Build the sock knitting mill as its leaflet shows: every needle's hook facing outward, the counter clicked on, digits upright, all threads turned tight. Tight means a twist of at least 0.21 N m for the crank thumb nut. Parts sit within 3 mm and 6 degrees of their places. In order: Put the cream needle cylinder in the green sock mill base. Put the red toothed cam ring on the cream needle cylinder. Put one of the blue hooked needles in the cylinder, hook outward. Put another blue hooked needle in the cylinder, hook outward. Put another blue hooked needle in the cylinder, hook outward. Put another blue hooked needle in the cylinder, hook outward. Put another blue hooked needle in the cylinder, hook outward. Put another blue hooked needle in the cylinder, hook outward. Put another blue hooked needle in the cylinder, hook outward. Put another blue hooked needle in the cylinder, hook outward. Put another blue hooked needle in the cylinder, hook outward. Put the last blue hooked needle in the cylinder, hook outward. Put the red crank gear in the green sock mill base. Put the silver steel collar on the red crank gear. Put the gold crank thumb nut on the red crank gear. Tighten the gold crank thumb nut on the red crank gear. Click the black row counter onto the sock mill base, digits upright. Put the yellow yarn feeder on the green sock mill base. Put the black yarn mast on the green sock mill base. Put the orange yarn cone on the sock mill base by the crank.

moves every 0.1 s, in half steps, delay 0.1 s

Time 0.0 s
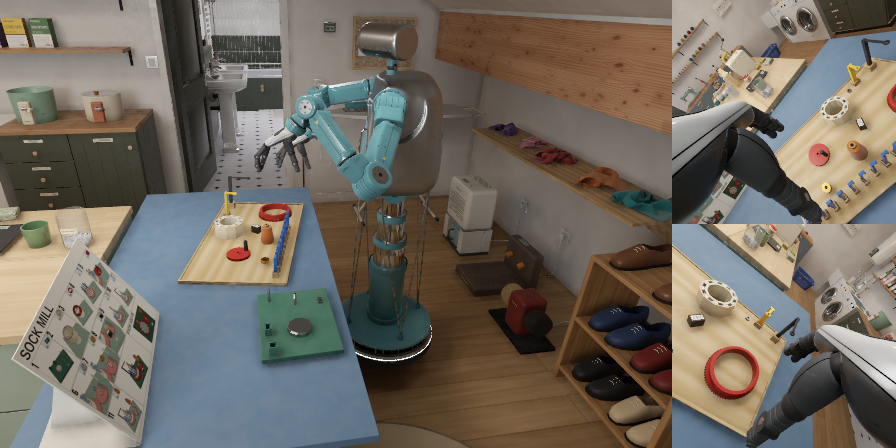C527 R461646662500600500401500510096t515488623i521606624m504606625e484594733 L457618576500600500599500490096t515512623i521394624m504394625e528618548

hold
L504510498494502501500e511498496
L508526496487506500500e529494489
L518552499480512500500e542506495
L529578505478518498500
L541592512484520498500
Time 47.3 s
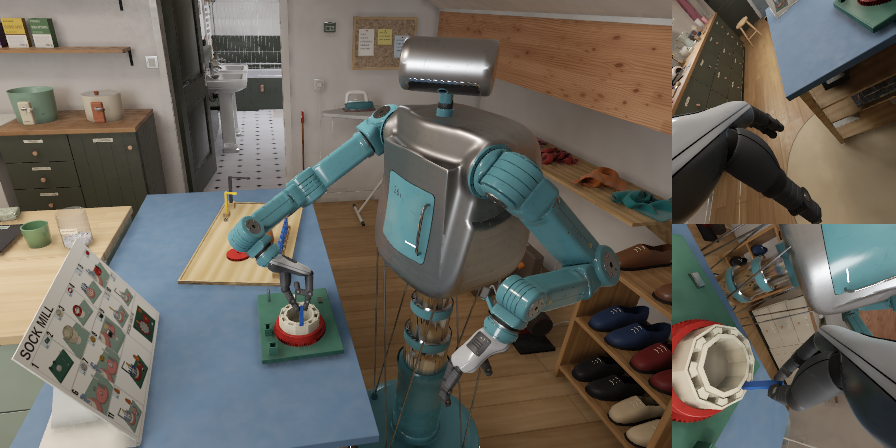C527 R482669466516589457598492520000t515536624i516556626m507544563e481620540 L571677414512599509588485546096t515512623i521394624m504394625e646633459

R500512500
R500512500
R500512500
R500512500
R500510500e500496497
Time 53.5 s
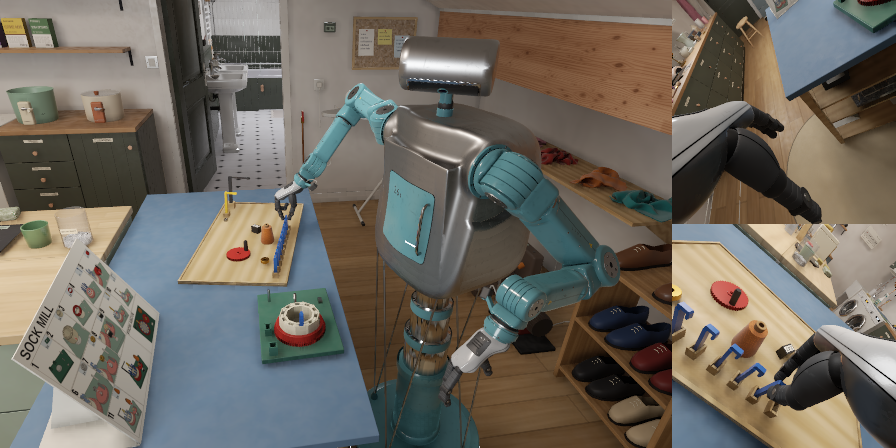C527 R457679613499600496400499501000t515535625i516557627m506544574e524579641 L571677414512599509588485546096t515512623i521394624m504394625e646633459

R500486500t501508497i501491496m501500498
R500470500t501513495i502487494m501500497
R500462500t501514495i502487495m500500497
R500466500m500500497
R500480500m500500497
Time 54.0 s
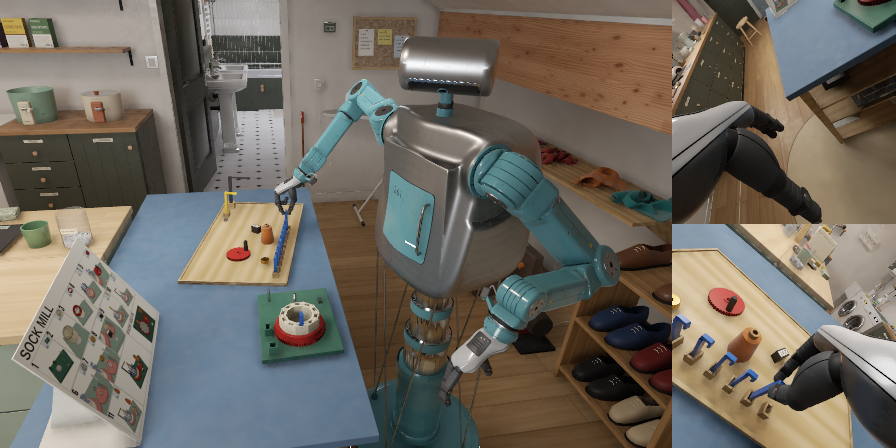C527 R457672613499600496400499502000t515536624i516555625m506544571e527574641 L571677414512599509588485546096t515512623i521394624m504394625e646633459

Rt502513496m500500497
Rm500500497
hold
R500496500m500500497
R498478499
R498452496
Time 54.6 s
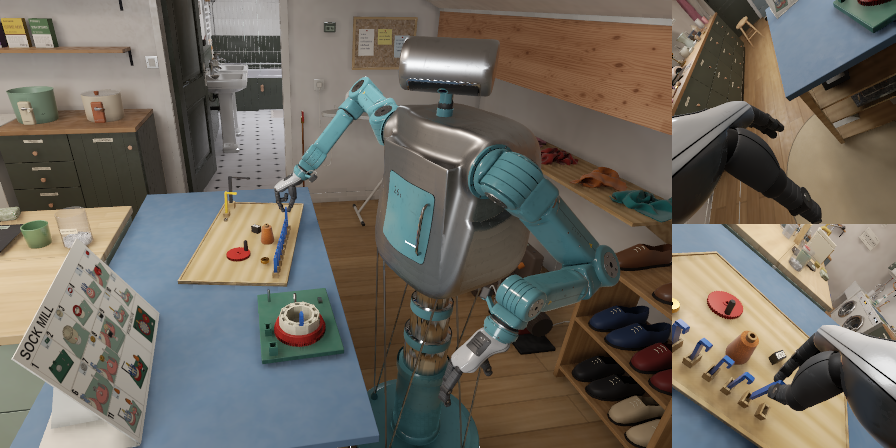C527 R457669613499600496400499501000t515536624i516555625m506544566e528572641 L571677414512599509588485546096t515512623i521394624m504394625e646633459

R495422491500498500500m500500497
R488400483500496500500
R476392469500494500500e505434484
R467392454500492500500
R461402436500490500500
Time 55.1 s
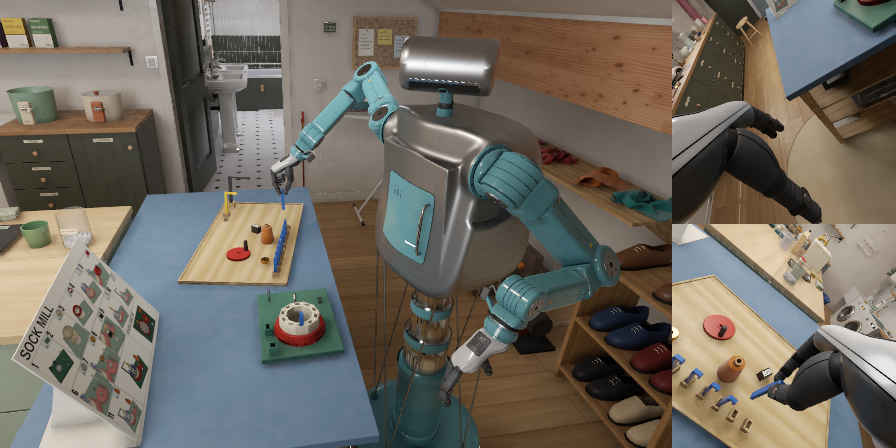C527 R453647608499600496400499498000t515536624i516555625m507544563e531556638 L571677414512599509588485546096t515512623i521394624m504394625e646633459

R458414421500488500500
R456428407500486500500
R455442399500484500500
R459458390502482501500
R466472385500480503500
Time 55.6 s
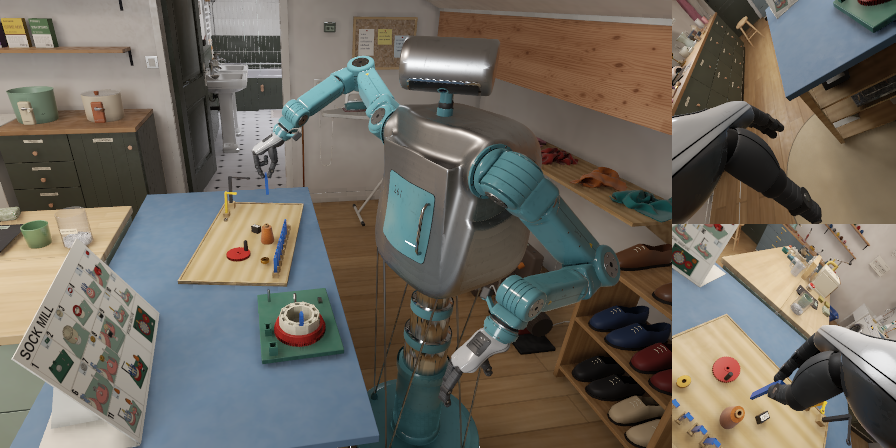C527 R442627585500600497401499486000t515536624i516555625m507544563e517561636 L571677414512599509588485546096t515512623i521394624m504394625e646633459

R474486381500480503500
R482496377502480501500
R490506376502480501500e399656431
R499514375500480500500
R510522376500478503500
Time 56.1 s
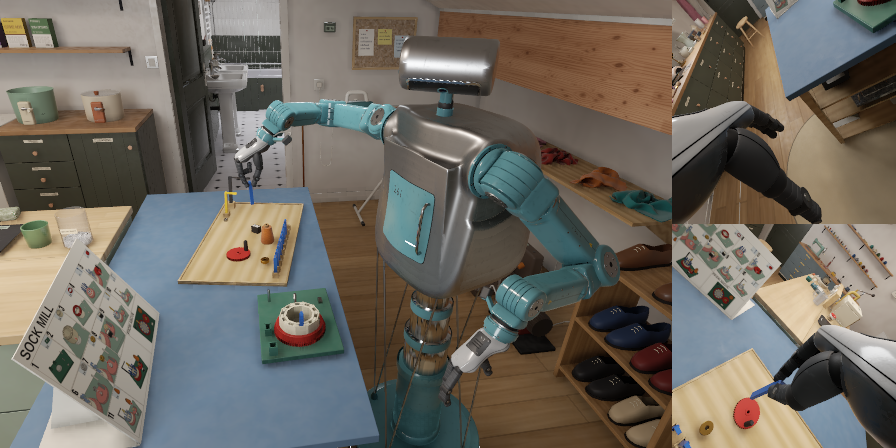C527 R437626549499600498406499466000t515536624i516555625m507544563e491596623 L571677414512599509588485546096t515512623i521394624m504394625e646633459

R519530378500478503500
R528536383502480501500
R536540386502480501500
R543544389502480501500
R550548394500480500500
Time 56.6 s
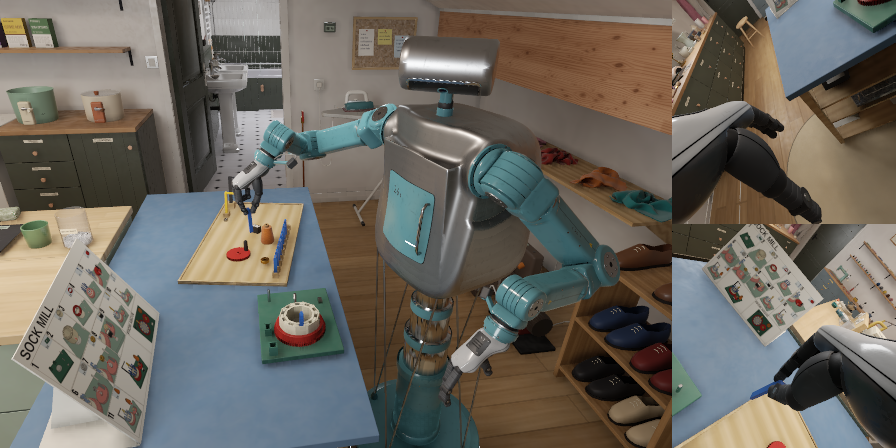C527 R445635518498600500414498448000t515536624i516555625m507544563e480613599 L571677414512599509588485546096t515512623i521394624m504394625e646633459

R556550399499482502500
R561554406499482502500
R565558411502484501500
R568560416502484501500e509538433
R569560425499486502500e514536443
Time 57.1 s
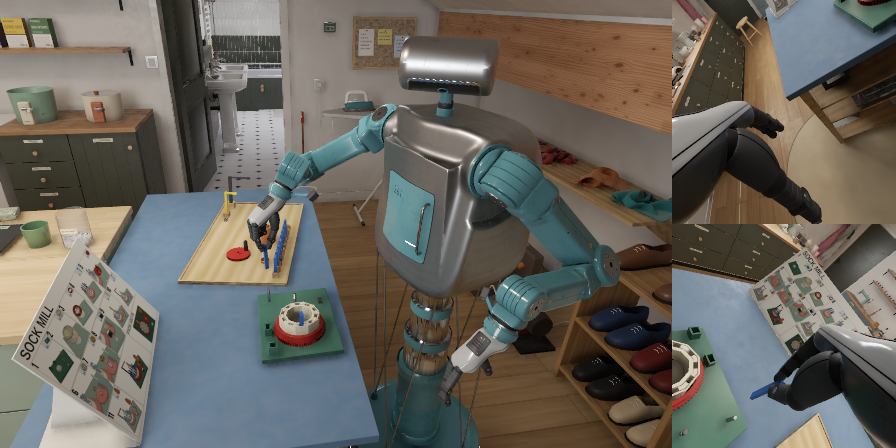C527 R459649495498600500423498437000t515536624i516555625m507544563e480625579 L571677414512599509588485546096t515512623i521394624m504394625e646633459

R565560436499488502500e521536453
R549554457500492500500e521530470
R528542477500494500500
R513524490
hold
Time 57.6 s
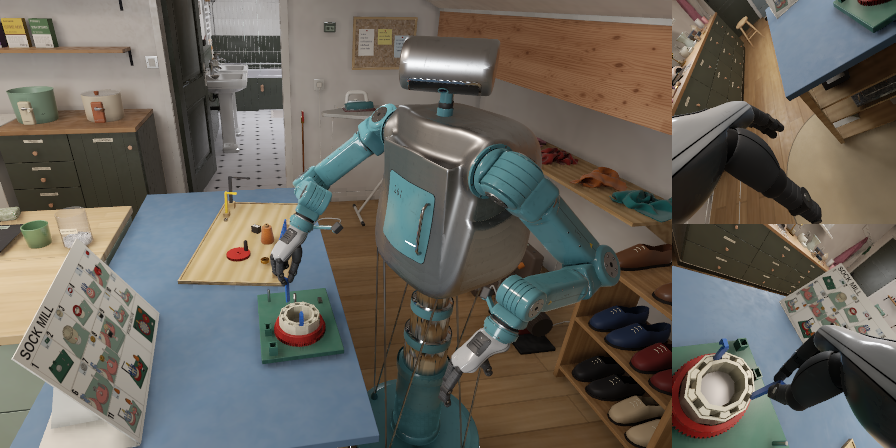C527 R472662483497600500428498430000t515536624i516555625m507544563e484631571 L571677414512599509588485546096t515512623i521394624m504394625e646633459

hold
hold
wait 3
R499498502
hold
hold
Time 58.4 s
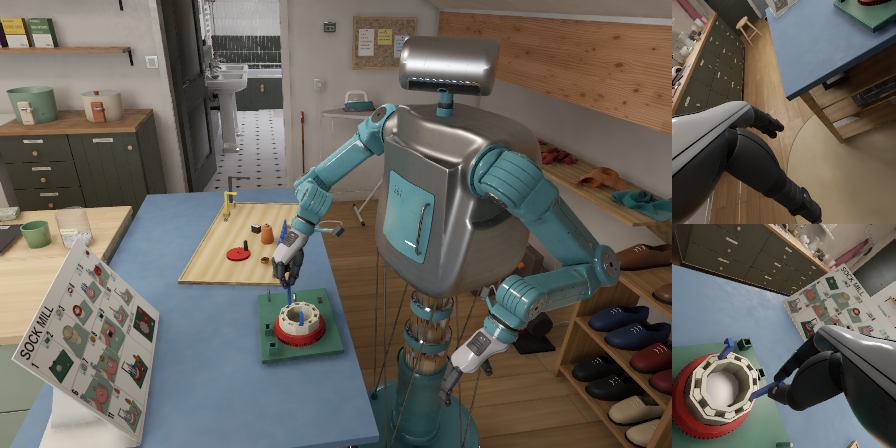C527 R472662483497600500429498430000t515536624i516555625m507544563e484631571 L571677414512599509588485546096t515512623i521394624m504394625e646633459

hold
R497500500
R494500501498500499500
R494502501
R497508500
R499512502
R500512500
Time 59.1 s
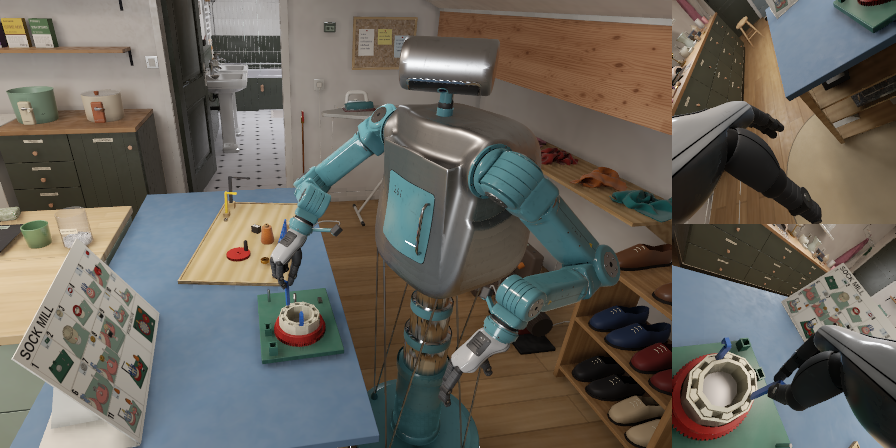C527 R471663483498600499429498430000t515536624i516555625m507544563e484631572 L571677414512599509588485546096t515512623i521394624m504394625e646633459

R500512500
R500512500t503514496m500501500
R500512500
R500512500
R500512500
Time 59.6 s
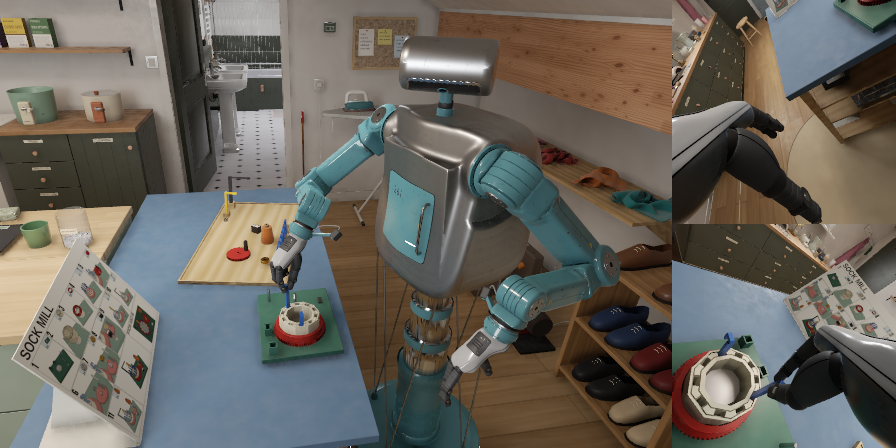C527 R471667483498600499428498430000t516536624i516556625m507545563e485632573 L571677414512599509588485546096t515512623i521394624m504394625e646633459

R500512500
R500512500
R500512500
R500512500
R500510500
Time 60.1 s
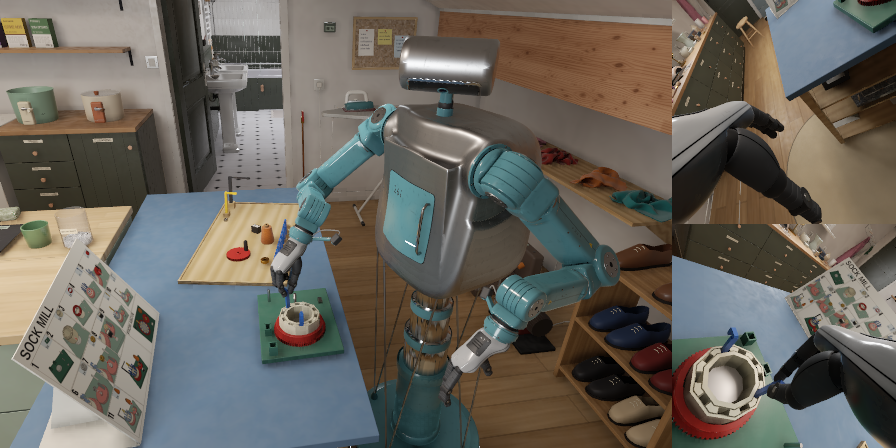C527 R471670483497600499428498430000t516536624i516556625m507545563e486633573 L571677414512599509588485546096t515512623i521394624m504394625e646633459

R501510498
R500512500
R500512500
R500508500
hold
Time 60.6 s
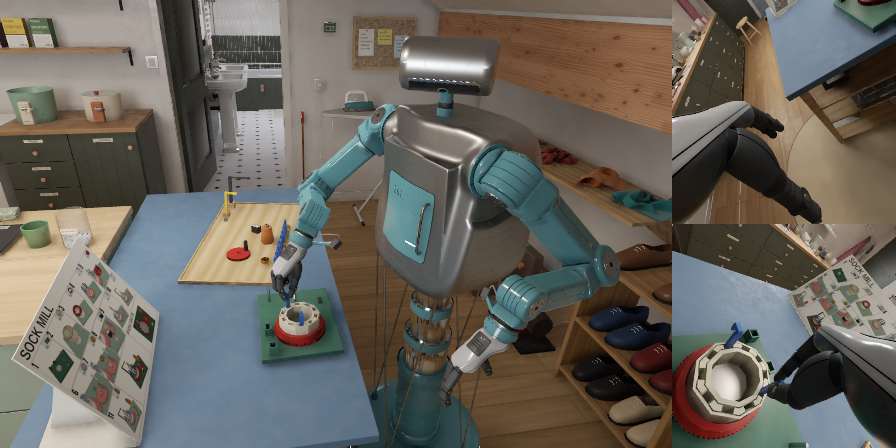C527 R471672483497600499429498430000t516536624i516556625m507545563e487634573 L571677414512599509588485546096t515512623i521394624m504394625e646633459

hold
Rt501509497i501492497
R500502500t500502499i500498499
Rt500499500i500501500
Rt500499500i500501500
Rt501498500i500502500
R500496500t501498500i500502500
